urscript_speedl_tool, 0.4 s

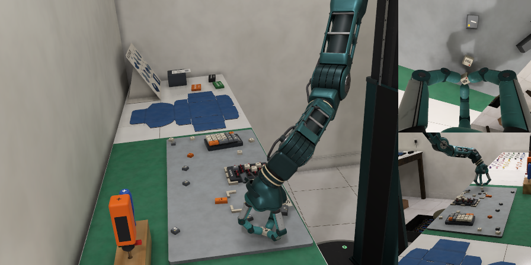R 110 636 802, -1 100 0, 100 1 -4, 17, tips 0 -17 136, 14 8 136, -14 8 137. Base. Camera 663, -4 39 92, 100 9 0

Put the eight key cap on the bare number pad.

speedl(in_tool([0.235, -0.020, -0.062, -0.02, 0.01, 0.64]), a=5)
rq_move(251)
set_thumb([0.000, 0.003, 0.000])
set_index([-0.004, -0.002, -0.003])
set_middle([0.004, -0.003, -0.003])
set_base([0.000, 0.000, 0.000])
